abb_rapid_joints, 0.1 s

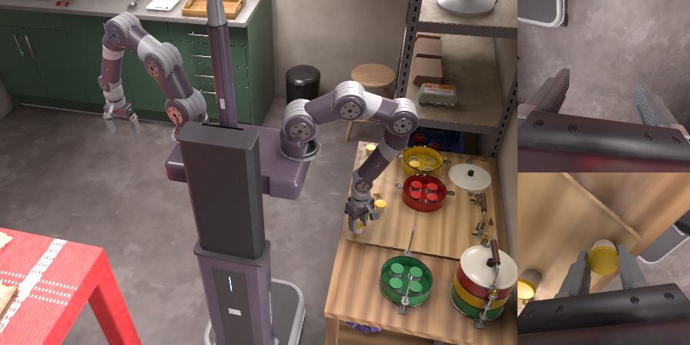R joints 80 62 34 110 -1 -27 -128, 97 -393 44, 1 -1 -100, -75 66 -1, 41. L joints 72 24 28 103 0 25 -72, 173 528 267, 0 0 -100, 0 100 0, 94. Torso joints 880. Base. Camera -1144 -443 1396, 71 24 -67, 27 -96 -5
T_ROB_R: MoveAbsJ [80.3,62.4,33.9,110.2,-0.9,-27.0,-128.2], vmax, fine, tool0;
T_ROB_R: g_MoveTo 40.9;
T_ROB_L: MoveAbsJ [71.6,23.9,27.8,102.9,-0.1,25.5,-71.6], vmax, fine, tool0;
T_ROB_L: g_MoveTo 94.0;
Set_torso [880.0];
Set_base [0.0,0.0,0.0];

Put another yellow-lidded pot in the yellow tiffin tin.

T_ROB_R: MoveAbsJ [77.2,56.9,33.1,114.4,-0.8,-24.9,-125.2], vmax, fine, tool0;
T_ROB_R: g_MoveTo 36.9;
T_ROB_L: MoveAbsJ [71.6,23.9,27.8,102.9,-0.1,25.5,-71.5], vmax, fine, tool0;
Set_base [0.1,-0.1,0.0];
